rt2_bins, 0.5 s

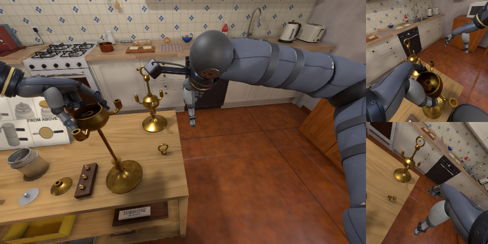R 485 -66 288, 0 0 -100, 100 0 0, 96, tips 15 -12 123, 21 106 124, 4 106 125, -13 107 122, -28 104 102. L 441 204 323, -23 -44 -87, -88 47 0, 75, tips 15 -2 125, 24 -92 126, 6 -93 125, -10 -42 56, -22 -41 51. Base. Camera 134 -8 561, 74 -8 -67, -10 -99 0

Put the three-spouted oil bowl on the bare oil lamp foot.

0 128 128 128 128 128 128 0 128 128 128 128 128 128 128 128 128 128 128 128 128 128 128 127 127 119 133 126 126 93 128 128 128 128 128 128 128 128 128 128 128 128 128 128 128 128 128 128
